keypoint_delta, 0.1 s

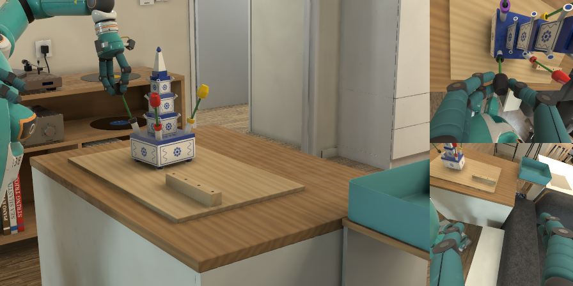R -360 203 1081, 61 66 44, 71 -22 -67, 126, tips 0 -75 146, 12 74 147, -12 74 147. L -259 324 1789, 19 95 -25, 67 -31 -67, 18, tips 0 18 145, 12 -19 146, -12 -15 146. Base. Camera 537, 0 26 97, 100 2 0

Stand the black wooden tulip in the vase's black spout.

L503506499490505511510495491t500489496i500510496m500507498 B500500500
